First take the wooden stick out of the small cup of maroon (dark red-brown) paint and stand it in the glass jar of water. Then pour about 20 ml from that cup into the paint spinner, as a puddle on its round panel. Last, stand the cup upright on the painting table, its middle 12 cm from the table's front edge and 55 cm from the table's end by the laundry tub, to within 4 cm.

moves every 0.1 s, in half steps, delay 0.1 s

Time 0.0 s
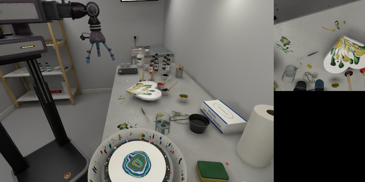C528 R443554453500600500566500575142t500418647i571541647m429541647e418492446

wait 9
R503500500500502500500
R518500503501512496500t500506500i495497500m505497500
R538500509500524490500t500512500i490494500m510494500
R565498517500540483500t500511500i490494500m510494500
R587496521501554478500t500509499i491495499m509495499
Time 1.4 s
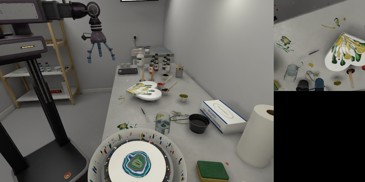C528 R448554454505600500574496567126t500429647i561535647m439535647e421492448

R602494524505564474500t500506500i491495500m509495500
R611492526509570472500t500505500i490495500m510495500
R615488527510572470500t500506500i490494500m510494500
R616486525513572470500t500507500i490494500m510494500
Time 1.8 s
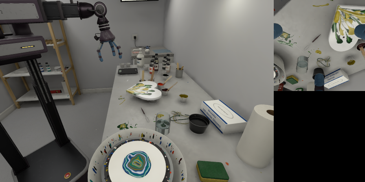C528 R465553458518598499591483537107t500436647i552530647m448530647e431492453

R616484525516572469500t500508500i490494500m510494500
R615482527521570469500t500508500i490494498m510494498
R615478527524568468500t500508500i490494494m510494494
R617476528527568468500t500508500i490494490m510494490
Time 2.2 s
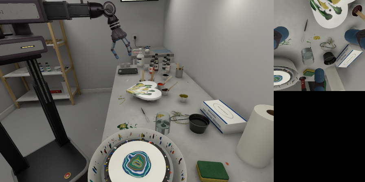C528 R486550462535594497593465494081t500445647i539523646m461523646e441492458

R616472525530566467500t500508500i495497494m505497494
R616470525533566467500t500511495i496498494m504498494
R616468525535564467500t500512491i497498495m503498495
R616466525537562468500t500512488
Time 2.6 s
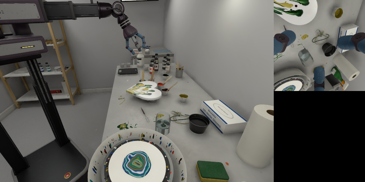C528 R507545467551586496574454452059t500458644i531518637m469518637e453492463

R616464525540560467500t500511496i492495496m508495496
R616462525543558467500t500498501i499500500m501500500
R616460525545556467500t500499499i501501501m499501501
R616458525547554465500t500499497i503502501m497502501
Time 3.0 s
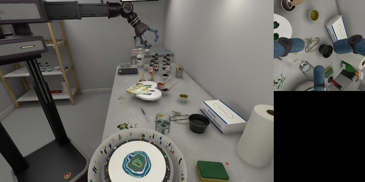C528 R527539472565576494542458419047t500466638i526515633m474515633e465492468

R612456525548550466500
R607456524547546468500t500501498
R594460521543538470500
R580466518537532475500
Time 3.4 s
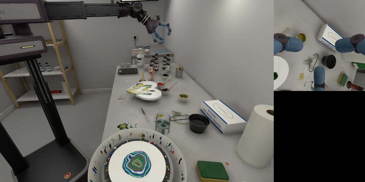C528 R549531477578562493505482402050t500467634i528516634m472516634e478492473

R560474513530524480500
R544480508524516485500
R526486505514510491500
hold
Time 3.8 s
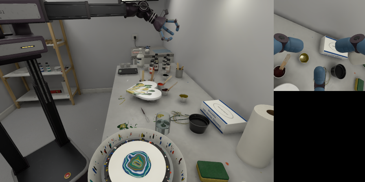C528 R558527478582556492493497400050t500467634i528516634m472516634e484492475

hold
hold
hold
R500502500
R500508500e500508500
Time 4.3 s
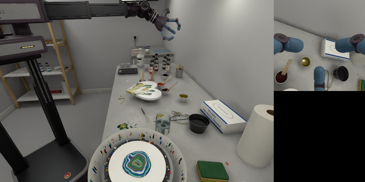C528 R559526479583555492491498400050t500467634i528516634m472516634e484492476

R500516500e500516500
R498526499e498526499
R498534499e498536499
R500544500e500544500
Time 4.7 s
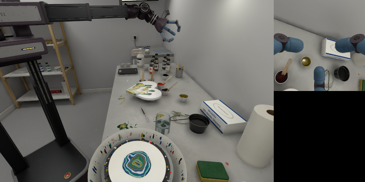C528 R559530479583555492492498400050t500467634i528516634m472516634e484496476

R500554500e503550500
R500562500e503554500
R500570500e506556499
R500568500e506556499
